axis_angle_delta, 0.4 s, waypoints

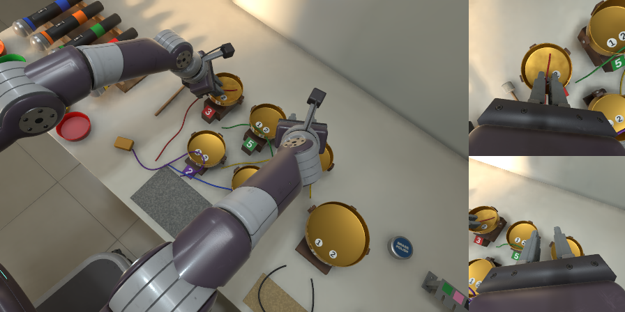R 785 -101 186, 71 31 -64, 55 -81 21, 30. L 751 137 92, 49 -11 -86, -54 -82 -20, 13. Camera 401 -199 749, 34 22 -91, 71 -69 10

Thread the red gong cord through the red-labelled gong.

right position: 0.0 0.0 0.0
left position: 0.4 -0.1 -0.5; rotation: -0.28 -0.85 -0.45 0.3
